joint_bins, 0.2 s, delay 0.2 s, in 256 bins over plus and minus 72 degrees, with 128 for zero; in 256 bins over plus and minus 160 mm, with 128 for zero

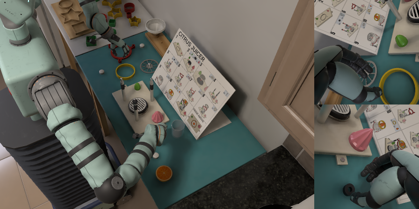R joints 7 68 -35 113 69 -42 7, 360 -293 846, 0 0 -100, 76 65 0, 31, tips 13 17 104, 18 61 106, 3 61 105. L joints 98 61 -130 124 16 -32 108, 392 162 931, -1 0 -100, -76 64 0, 28, tips 13 -19 104, 18 -59 105, 3 -59 105. Torso joints 333. Base. Camera 33 -878 1999, 28 52 -81, 88 -48 -1

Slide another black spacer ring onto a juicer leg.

128 125 127 124 126 130 125 100 128 128 128 128 128 128 128 128 128 128 128 128 128 128 128 128 88 128 128 128 128 128 128 128 128 128 128 128 128 128
